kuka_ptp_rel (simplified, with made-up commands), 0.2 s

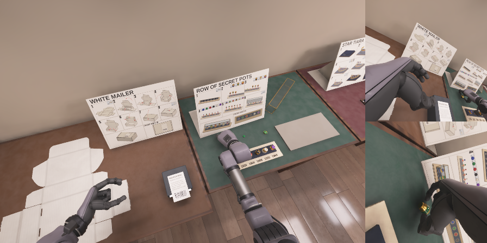R joints 1 6 78 -5 -34 -29, 506 -364 10, 20 -45 -87, 91 41 0, 19, tips 15 22 108, 23 69 109, 5 44 72, -11 40 64, -27 37 58. L joints -26 23 135 51 -52 52, 369 170 237, 8 -90 -43, -95 -20 23, 48, tips 15 -16 124, 23 -78 126, 5 -78 125, -11 -40 66, -27 -37 59. Torso joints 581. Base. Head -17 60. Camera 223 -20 877, 47 -15 -87, -30 -96 0

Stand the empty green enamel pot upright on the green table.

R: GRIP(18.7)
R: SET_ring({ring_x 0.3, ring_y 0.0, ring_z 1.9})
R: SET_little({little_x 0.3, little_y 0.4, little_z 1.1})
L: GRIP(48.0)
